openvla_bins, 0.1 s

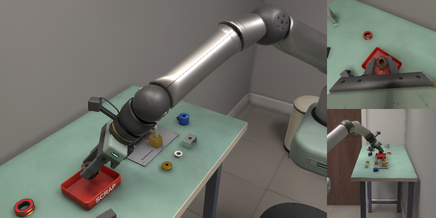R -174 133 729, -67 65 35, -6 -52 85, 33. Camera 560, 0 -86 -52

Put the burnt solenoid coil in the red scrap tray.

128 130 129 128 128 128 64
